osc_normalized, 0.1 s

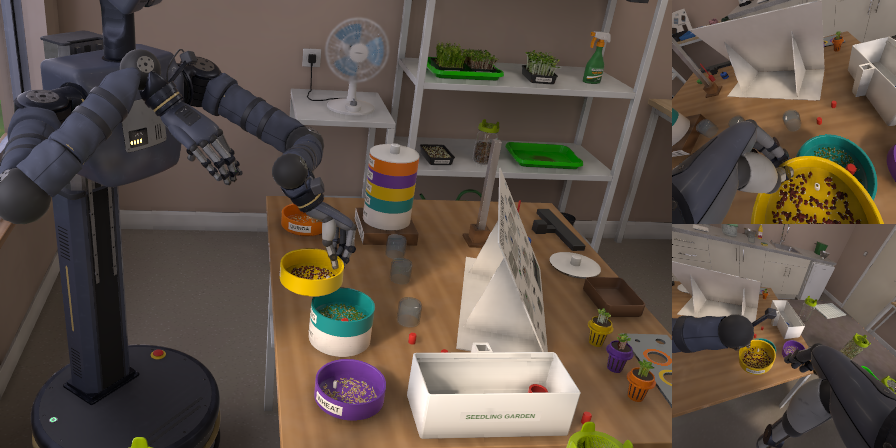R 440 -112 357, 0 34 -94, 100 0 0, 96, tips 15 -12 123, 21 106 124, 4 106 125, -13 107 122, -28 104 102. L 649 48 145, 25 -26 -93, -54 -84 9, 0, tips 14 -43 124, 19 -54 125, 4 -53 125, -12 -49 121, -28 -51 109. Base. Camera 1332 -1065 885, -47 76 -44, 82 56 8

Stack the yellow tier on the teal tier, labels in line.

[0.000, 0.000, 0.000, 0.000, 0.000, 0.000, -1.00, 0.000, 0.000, 0.000, 0.000, 0.000, 0.000, 0.000, 0.000, 0.000, 0.000, 0.000, 0.000, 0.000, 0.000, 0.000, 0.015, -0.017, -0.002, 0.000, -0.006, 0.115, 1.00, 0.000, 0.000, 0.000, 0.000, 0.000, 0.000, 0.000, 0.000, 0.000, 0.000, 0.000, 0.000, 0.000, 0.000, 0.000, 0.000, 0.000, 0.000]
